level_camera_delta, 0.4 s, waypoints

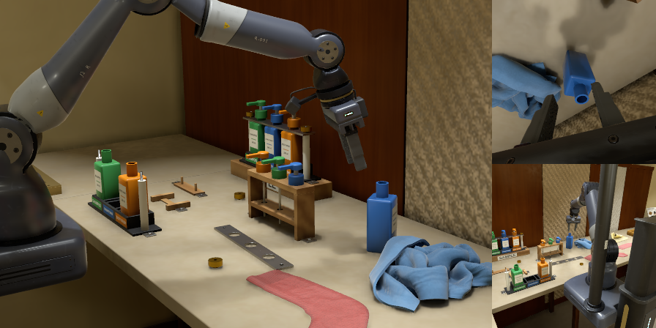R 200 361 1464, 28 96 6, -15 -2 99, 45. Base. Camera 549, -1 24 97, 100 3 0

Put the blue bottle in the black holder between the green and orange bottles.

R509500532498563503500 B500500500
